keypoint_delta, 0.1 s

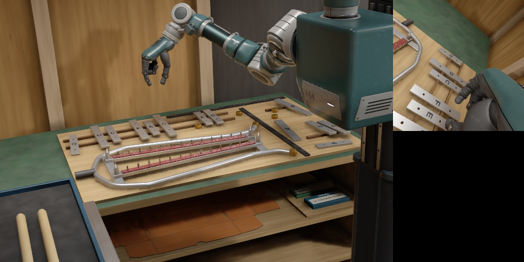R -155 517 1767, -4 100 -4, -93 -5 -35, 15, tips 15 25 124, 15 68 125, 6 44 75, -10 40 66, -21 39 59. Base. Camera 692, -2 37 93, 100 5 0

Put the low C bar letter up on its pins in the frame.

R509497509499499502498499503t500500500i500500500m499500500r500500501l500500500 B500500500
